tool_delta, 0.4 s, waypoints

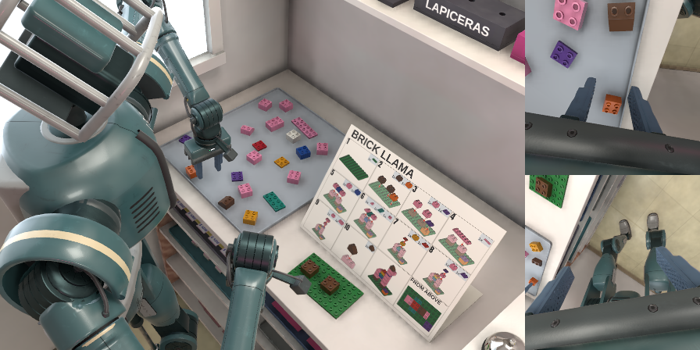R -29 905 586, -6 96 27, -8 26 -96, 110. L -151 1043 1058, -6 99 11, -85 1 -53, 44. Base. Camera 1120, -1 71 71, 100 1 0

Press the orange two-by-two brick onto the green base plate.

R500500500500500500500 L431514525500503504500 B500500500
